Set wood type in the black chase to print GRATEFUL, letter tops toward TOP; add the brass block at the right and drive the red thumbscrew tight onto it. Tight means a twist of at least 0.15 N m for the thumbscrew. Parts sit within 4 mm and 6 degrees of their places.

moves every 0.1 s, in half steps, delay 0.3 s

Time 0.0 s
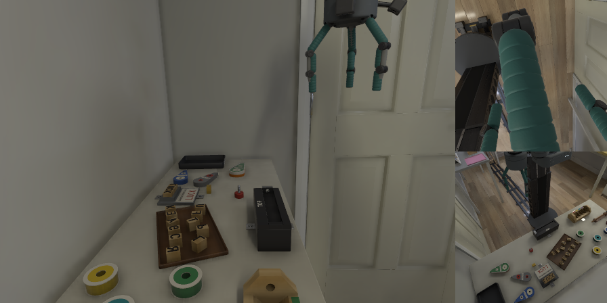C514 R562507397503600504452498588128e590408350

hold
B503500494
B509500479
B516500462
B522501450
B523501448
B519501456
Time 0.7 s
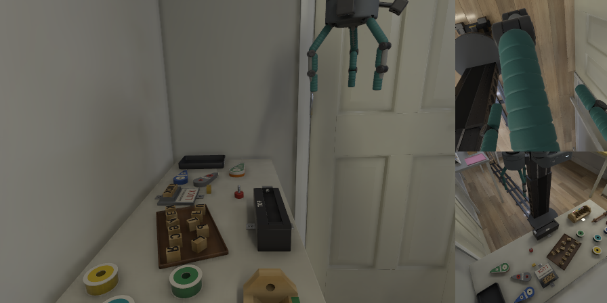C514 R564507400503600504455498590128e590408351

B511502472
hold
hold
hold
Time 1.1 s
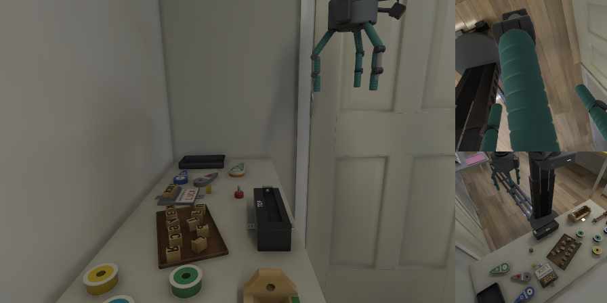C514 R570507410504600503469498595128e590408358

hold
hold
hold
hold
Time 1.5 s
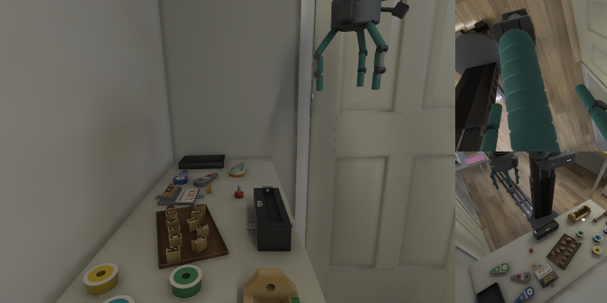C514 R571507410504600503469498595128e590408359

hold
hold
R500502500
R500508500e500508500
R500518500e500520500
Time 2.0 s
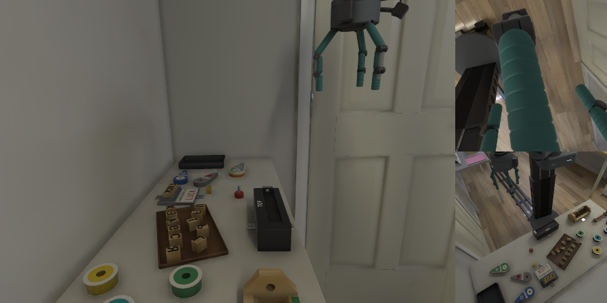C514 R571507410504600503469498595128e590408359

R500530500e500530500
R500538500e500536500
R500548500e499540503
R500550500e497542504
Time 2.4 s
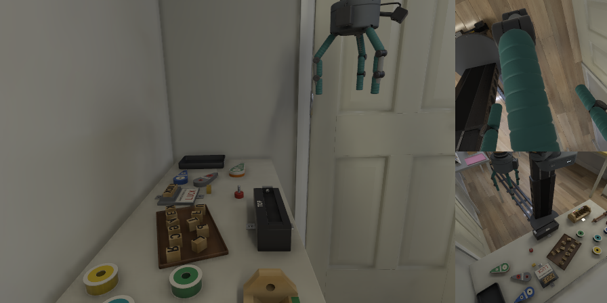C514 R571510410504600503469498595128e590410359

R500544500e500542500
R500542500e500542500
R500538500e502540499
R499538498e500540500
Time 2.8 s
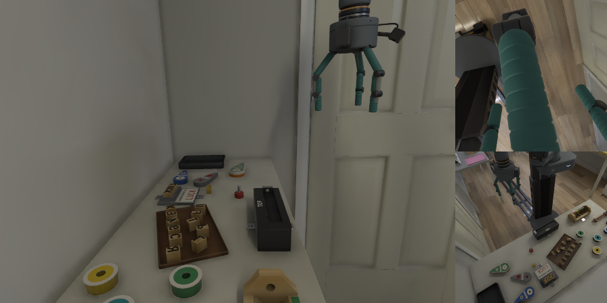C514 R571519410504600503469498595128e590419360

R500540500e500540500
R500540500e500540500
R500540500e500540500
R500538500e499540498
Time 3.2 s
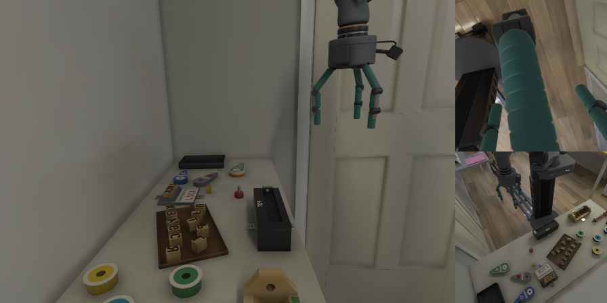C514 R571529410504600503469498595128e590428360

R500540500e500540500
R500540500e500540500
R500540500e500540500
R500538500e502540499
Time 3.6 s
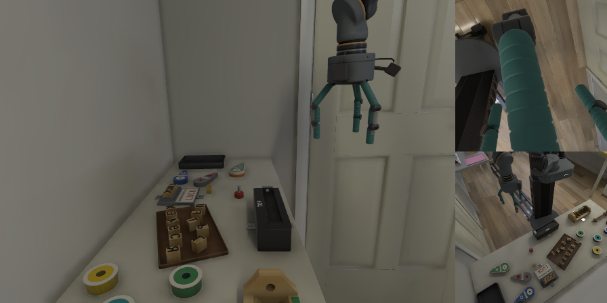C514 R571538410504600503469498595128e590437360

R500540500e500540500
R500540500e500540500
R500540500e500540500
R500536500e501540497
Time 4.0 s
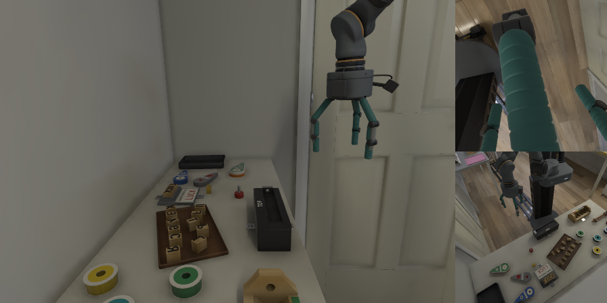C514 R571547410504600503469498595128e590445360

R500532500e502540495
R500522500e502532495
R500510500
hold
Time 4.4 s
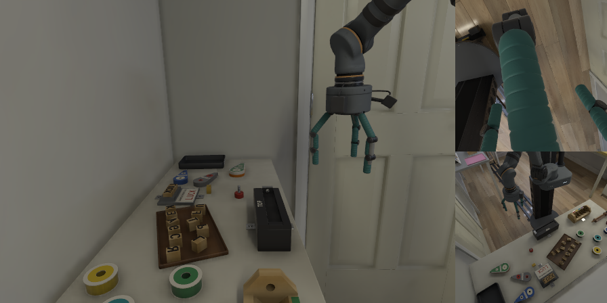C514 R571555410504600503469498595128e590454360

hold
hold
hold
R481498490496506502460
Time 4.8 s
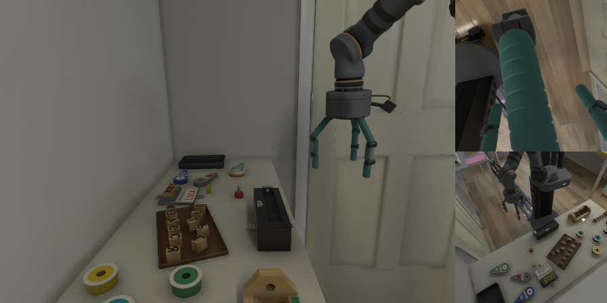C514 R571557410504600503469498595128e590458359

R458492476492514502460
R434488464490522503460
R417488453487528505500
R410488448485530506500
R411488449485530506460
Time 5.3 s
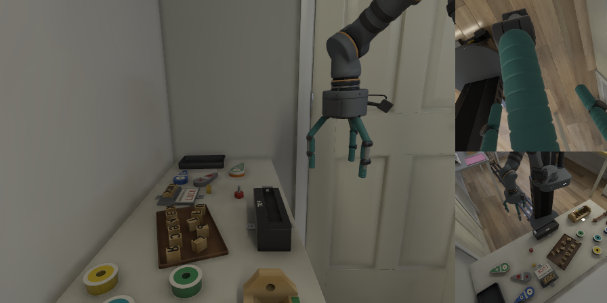C514 R567556408503600500474500597128e588459359

R411490449483530507460
R408492449483530507460
R409494450485530506460
R408496449485530506460
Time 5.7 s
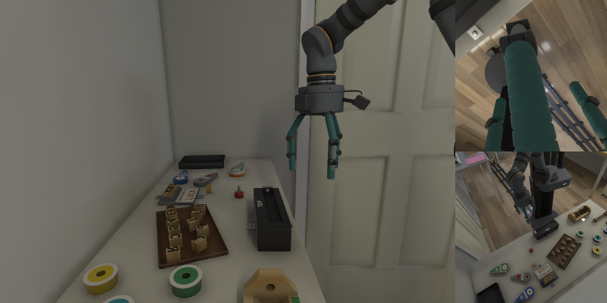C514 R550554398499600491493509599112e579460358

R408498449483530507460
R409500450483532507460
R409502450484532508468
R409504450486532507500
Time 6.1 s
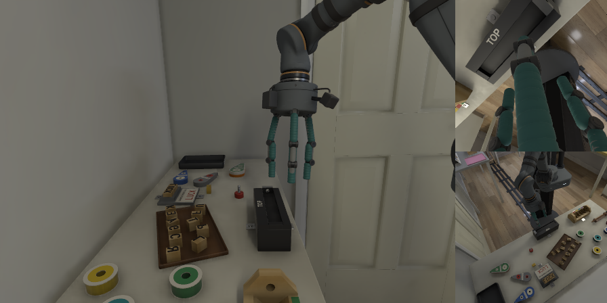C514 R530552387493598480516521597076e569462357

R409508450485532506500
R412512451485530506500
R422520457488526506500
R435526466490522507500
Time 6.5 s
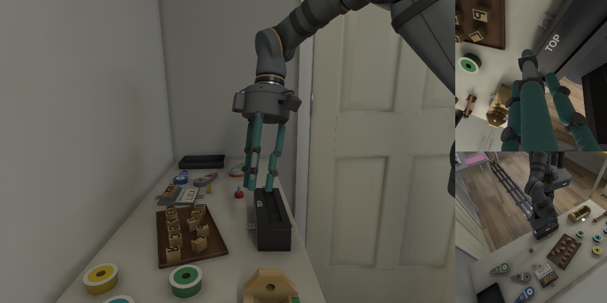C514 R510552375483594471537533587040e560465356

R453524475492518506500
R468518485495512503500
R485510492498506501500
hold
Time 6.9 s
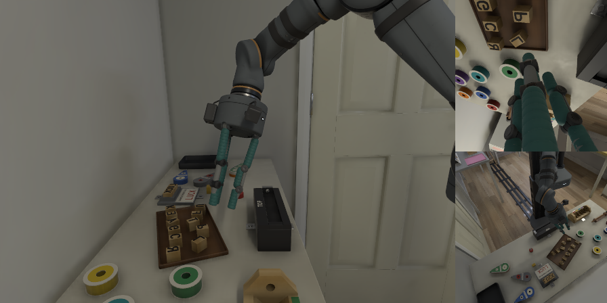C514 R490556364472590465554544572031e552468354

hold
hold
R494510501
R487522500499502503500
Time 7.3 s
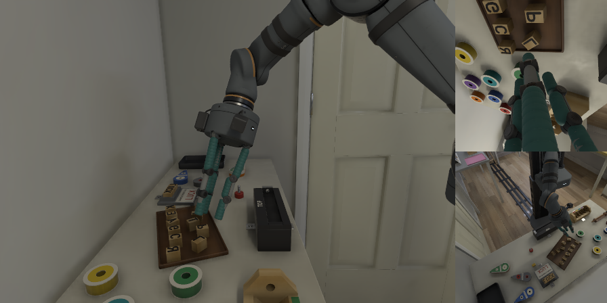C514 R486559362469589465558547567031e549469353

R483532498
R482534496500502500500
R485530497
R490522498500502500500
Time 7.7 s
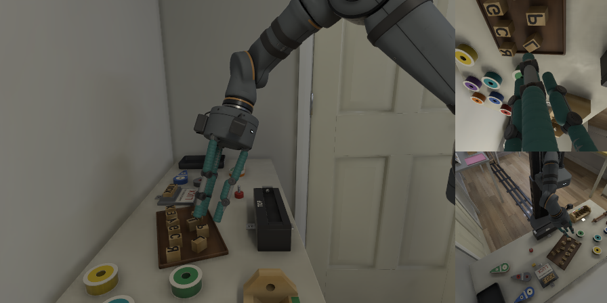C514 R484561362468588465558547567031e548470354

hold
R500502500
hold
hold
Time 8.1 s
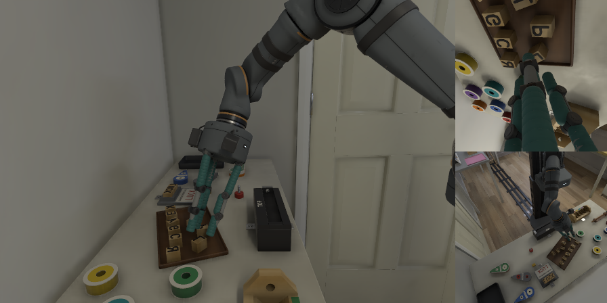C514 R481567361468588465558547566031e545473355

R493502499
R487506498
R489512497
R495516498
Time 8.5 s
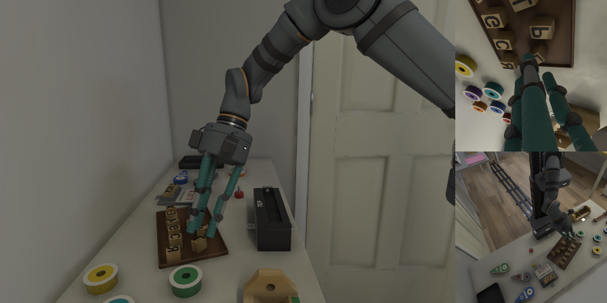C514 R481568361468588465559547566031e545473355

R498518501
R498520501500500500485
R500514500
R500508500
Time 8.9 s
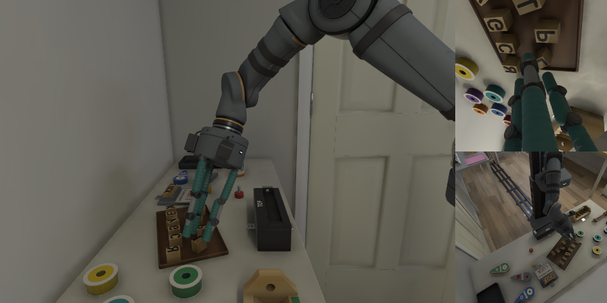C514 R479570361468588465559547566031e542475355

hold
hold
hold
hold
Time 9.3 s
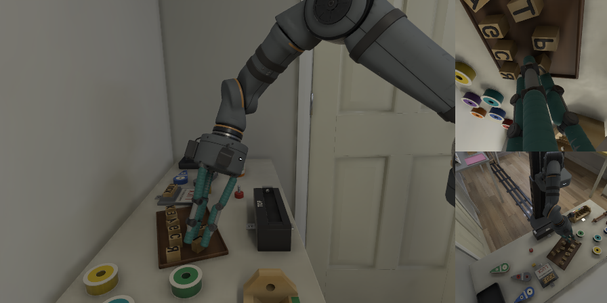C514 R479573361468588465559548566023e541476356

R500500500502500499505
hold
hold
R500490500
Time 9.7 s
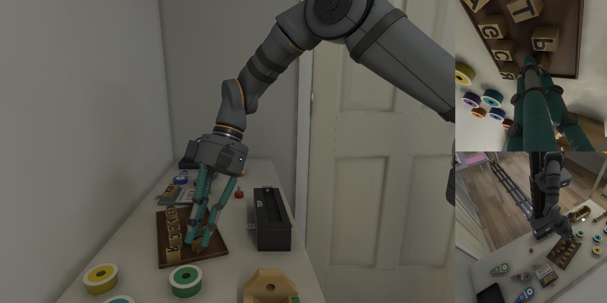C514 R479573361468588465559548566021e541476356

R503480501498502501500
R516472501500510500500
R533468503500522500500
R545462504500530500500
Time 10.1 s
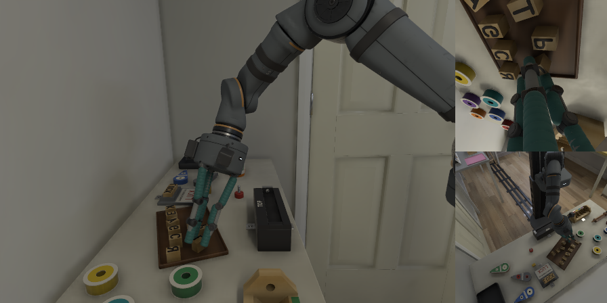C514 R479572361468588466559547566021e542476356

R553460506500534500500
R555462505499536498500
R553466506499536498500
R553468506499536498500
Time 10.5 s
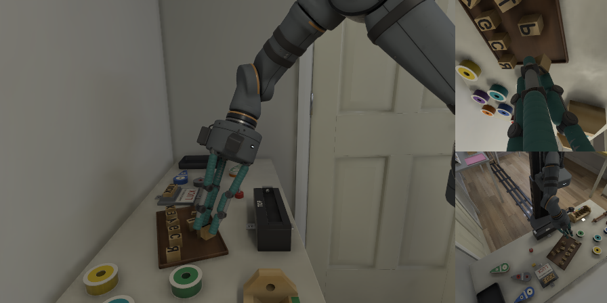C514 R484566361464588470566547559021e550468351

R555472505499536498500
R555482505499536498500
R553492506499536498500
R553500506499536498500
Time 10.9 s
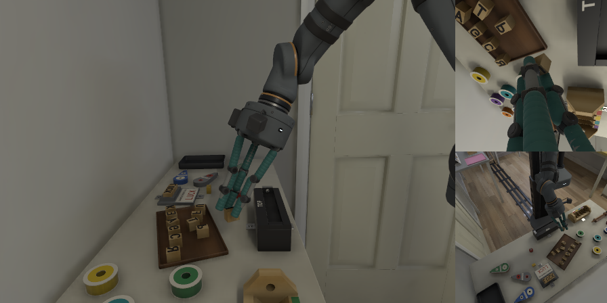C514 R497557363456588482580548535021e564459342

R553504506499534498500
R546508506499530498500
R533508503499524498500
R519510502
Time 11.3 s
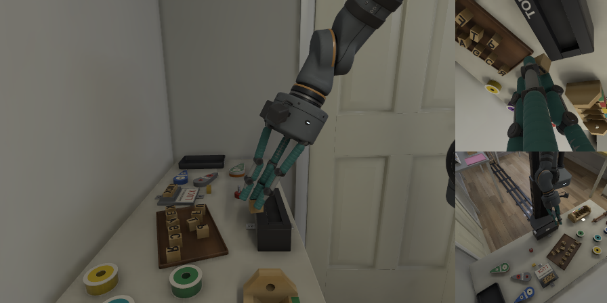C514 R507555364452588493586548515021e574455331

R507510501
R501508502500500500500
hold
hold
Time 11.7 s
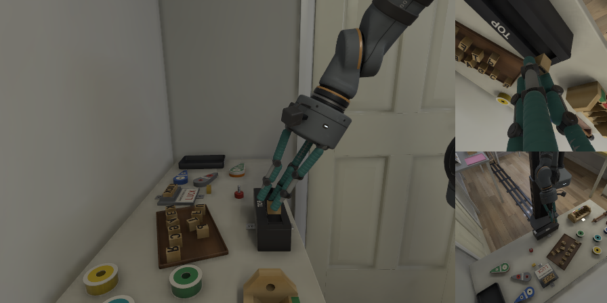C514 R516556365452588503588548496021e578454326

hold
hold
R499506498
R498512496
R498514496500498500500
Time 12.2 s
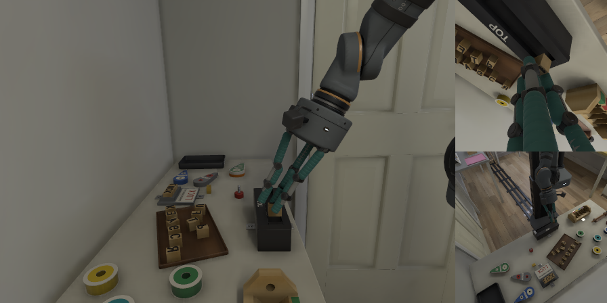C514 R517557365452588503588548496021e578454327

R499512498
R502512499
R501512497
R498508496
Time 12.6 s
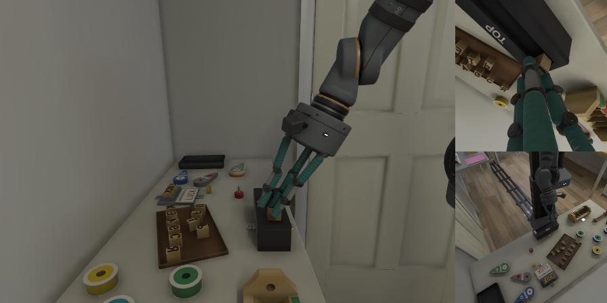C514 R516559365452588503588548497021e577454328

R500504496
R500502496
hold
hold
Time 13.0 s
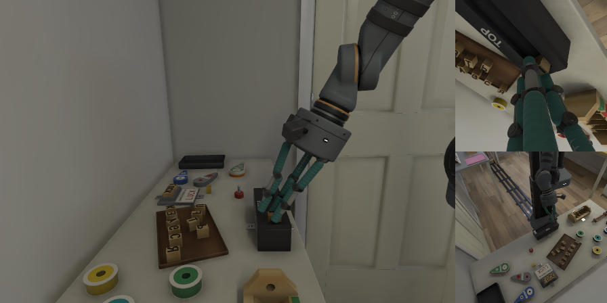C514 R516562364452588502588548497021e576455329

hold
R500500500500500500510
R500500500500500500507
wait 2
R500498500
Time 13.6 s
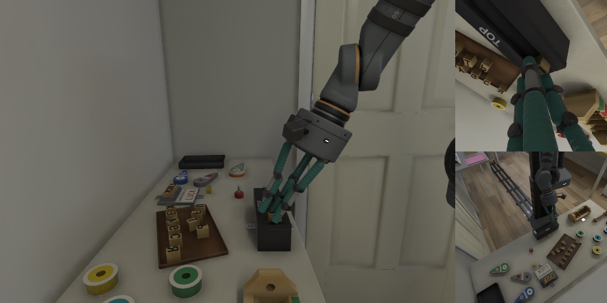C514 R516562364452588503588548497022e576455329

R500492500
R500484500
R500478500
R494480505500506500512
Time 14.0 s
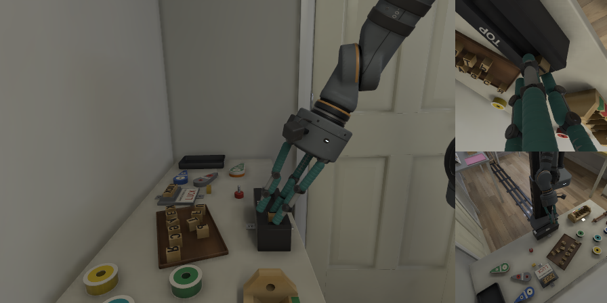C514 R516562364452588502588548497028e576455329

R484482513503516501500
R474486520503526501500
R468490526504532503500
R466494531504536503500
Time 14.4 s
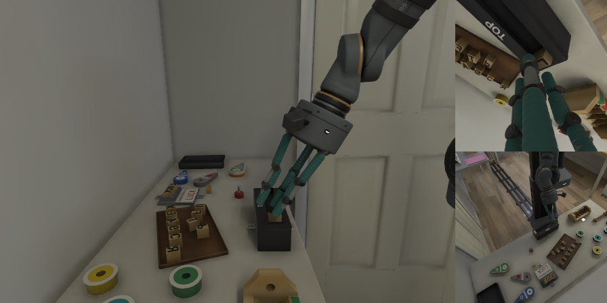C514 R516557364452588503588548495029e577454326

R465498532503538501500
R464502530503538501500
R464504530503536501500
R466504529503536501500
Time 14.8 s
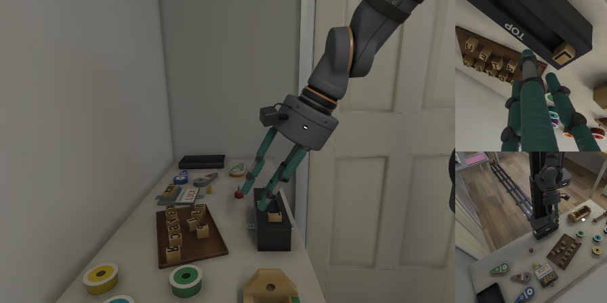C514 R510555370453587516584550477040e573454322

R466506529504538503500
R467508528506538503500
R466508529506536503500
R467508528505536504500
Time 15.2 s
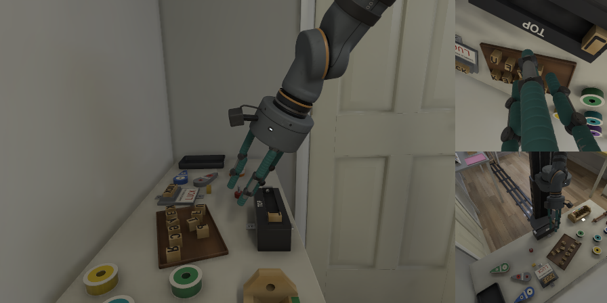C514 R502556376459587529574550455040e563456320

R470512529505536504500
R470512529506538503500
R468512530509538504500
R468514530509536504500
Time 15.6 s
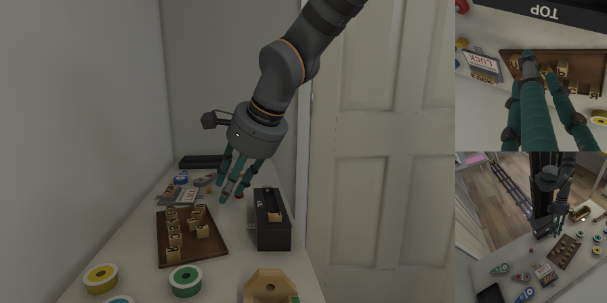C514 R494558383466585541558553438040e552462316

R468516530509536504500
R468516530509536504500
R467516528509536504500
R469516527507534505500
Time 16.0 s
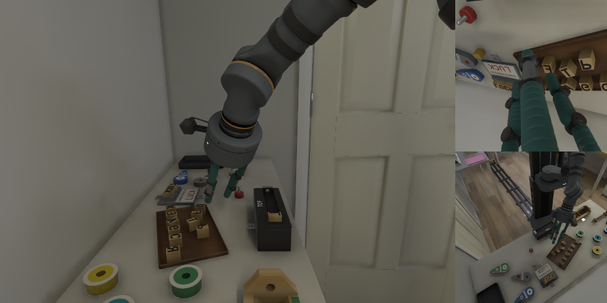C514 R487561389476582553537558427040e543473315

R472518524506530503500
R477514521505526502500
R482510514504518503500
R490506507502510504500
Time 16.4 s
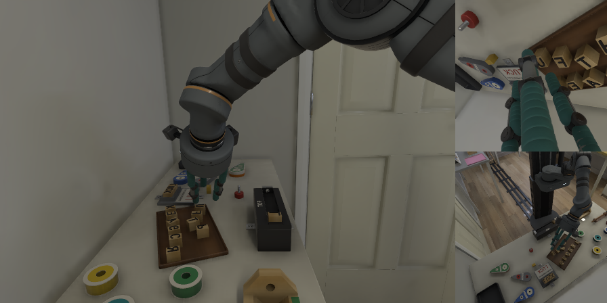C514 R481564394488579561517562423040e532484317

R497502504
hold
hold
hold
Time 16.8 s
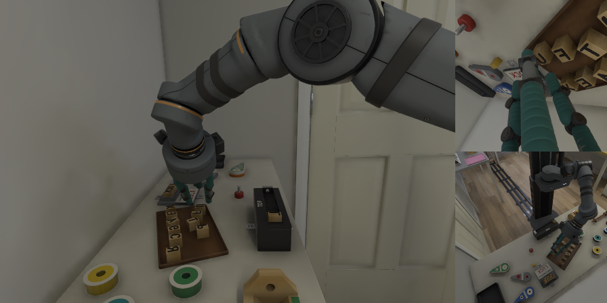C514 R476566398497577564502564423040e525492320

R500504504
R500506509502498499500
R502512508
R502514504
R501518502
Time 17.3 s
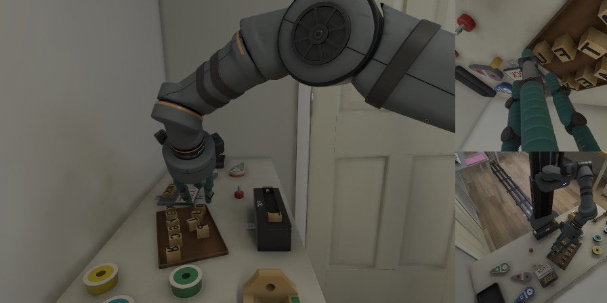C514 R476567399497577564502564423040e525492320

R498520501500500500485
R500516500
hold
hold
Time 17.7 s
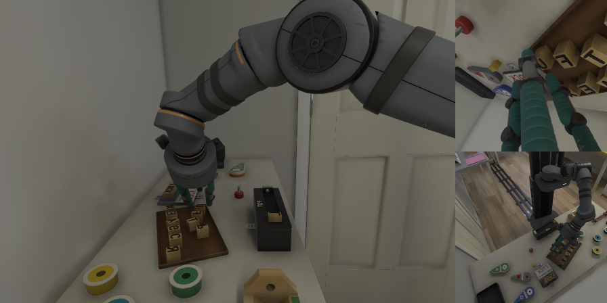C514 R476570400497576565503565424040e524494321

R500500500
hold
hold
R500500500500500500505
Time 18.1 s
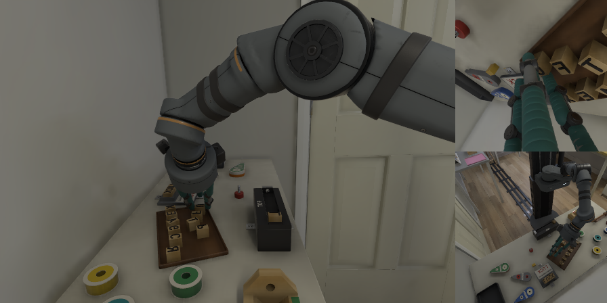C514 R476572400497576565503565424031e524495321

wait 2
R500490500
R500480500500498500500
R506478495500490500500
R512480492500478500500
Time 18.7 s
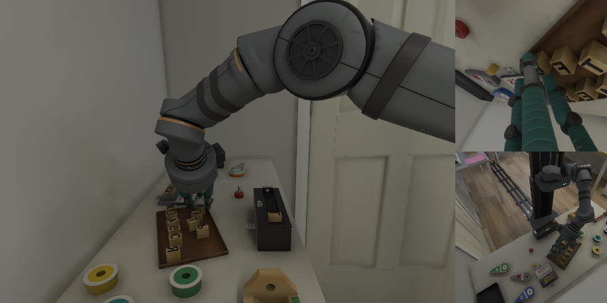C514 R476572400497576565503565424030e524495321

R515476490497470499500
R519476488497466499500
R519480488495462498500
R518484486495462498500
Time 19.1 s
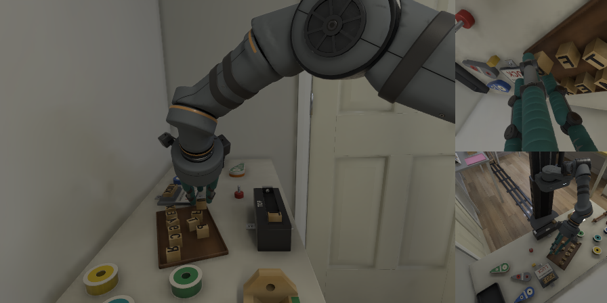C514 R477568399491576564509565425030e528490319

R517488489492462497500
R516492487491464496500
R516492487493462495500
R514492488493462495500
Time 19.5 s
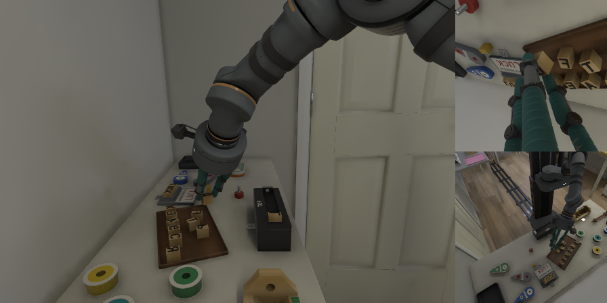C514 R482563396473578557533563430030e538479318

R515492490491464496500
R518494491490464494500
R519494488492462493500
R516492483493462495500e551480559
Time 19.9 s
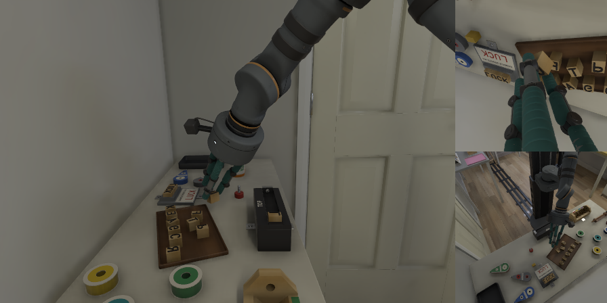C514 R485561393463582544554558439030e545468325

R514492484493462495500
R515494485493462495500
R514492484493460495500
R513492482495460494500
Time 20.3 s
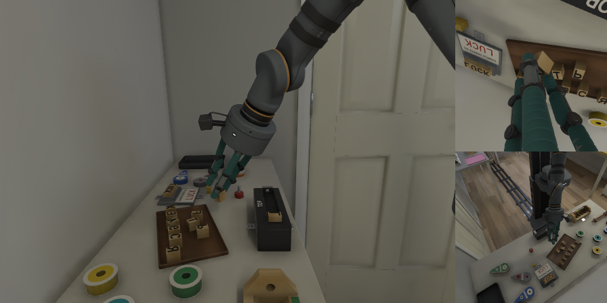C514 R489559390457585530572552454030e554461336

R514492484495462496500
R515494485498462496500
R517494485499460498500
R517494485497460499500
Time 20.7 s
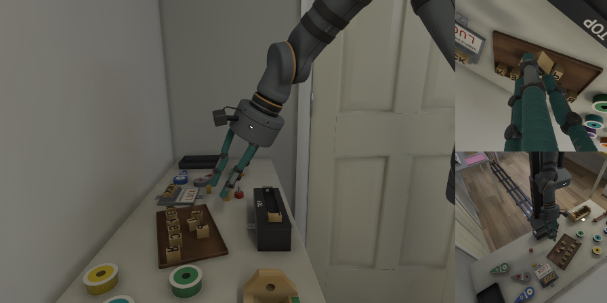C514 R492558387455588514585548476030e562460344

R517494485497462499500
R517494485498462501500
R519496484499462503500
R519496485499462503500
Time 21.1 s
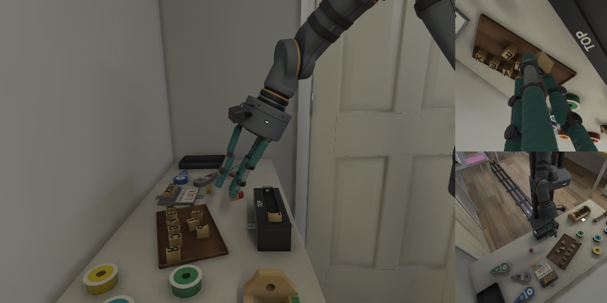C514 R496556384454589500589546501030e567460349

R519496488498462505500
R518496486497462506500
R519496485497464506500
R520496487497464506500
